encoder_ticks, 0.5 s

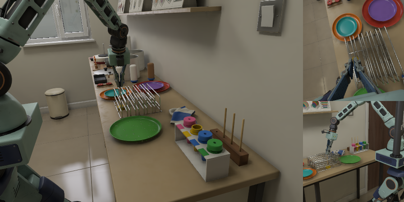R joints -21 36 23 97 5 37 -54, 436 414 147, -1 35 -94, 100 -2 -2, 5. Torso joints 360. Base. Camera 284 -669 466, 26 89 -37, 95 -30 -5
1814,2461,2312,3149,2101,2469,1433,5,360,0,0,2048

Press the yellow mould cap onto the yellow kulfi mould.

1846,2520,2332,3058,2129,2576,1407,0,360,0,0,2048
